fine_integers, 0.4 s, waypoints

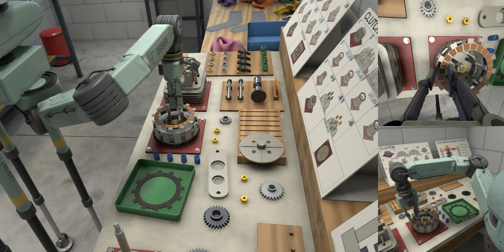R 599 162 101, 1 -13 -99, 1 -99 13, 26. Base. Camera 832 -716 691, -18 77 -61, 98 16 -9
59894,16244,10132,30147,102,148,2597,0,0,0

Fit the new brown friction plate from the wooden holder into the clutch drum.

59885,16206,9748,30148,101,147,2274,6,5,1
